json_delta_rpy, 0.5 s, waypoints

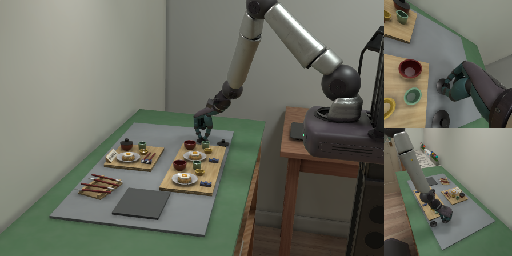R 527 -216 37, 0 0 -100, 91 -41 0, 3, tips 15 33 124, 16 57 125, 7 44 72, -10 40 63, -21 39 57. Base. Camera 211 1467 689, 20 -92 -34, -98 -22 3

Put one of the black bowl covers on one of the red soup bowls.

{"arm": {"position": {"x": 8.8, "y": 30.1, "z": 41.2}, "rotation": {"roll": 0.0, "pitch": 0.0, "yaw": 2.5}, "grip": 0.00, "thumb": {"thumb_x": 0.9, "thumb_y": 8.8, "thumb_z": -2.7}, "index": {"index_x": 1.1, "index_y": -7.3, "index_z": -2.6}, "middle": {"middle_x": 0.0, "middle_y": 0.1, "middle_z": -5.0}, "ring": {"ring_x": 0.1, "ring_y": 0.0, "ring_z": -4.9}, "little": {"little_x": 0.3, "little_y": 0.6, "little_z": -3.6}}}
